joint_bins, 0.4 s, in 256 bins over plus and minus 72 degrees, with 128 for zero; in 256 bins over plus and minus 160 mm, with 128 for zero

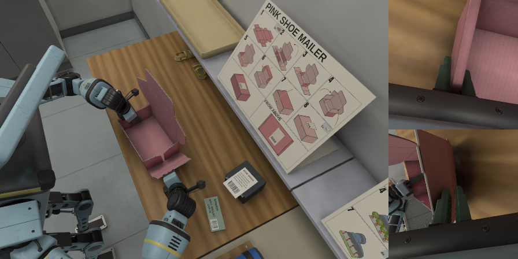R joints 93 57 -70 101 115 -52 21, 536 -171 924, 15 79 -60, 19 -62 -76, 8. L joints 76 38 -54 118 41 -100 67, 513 188 849, 40 3 -92, 12 -99 2, 9. Torso joints 392. Base. Camera 422 -605 1905, 24 50 -84, 90 -43 0

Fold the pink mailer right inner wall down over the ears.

144 118 123 135 109 121 159 59 128 128 128 128 128 128 128 16 128 128 128 128
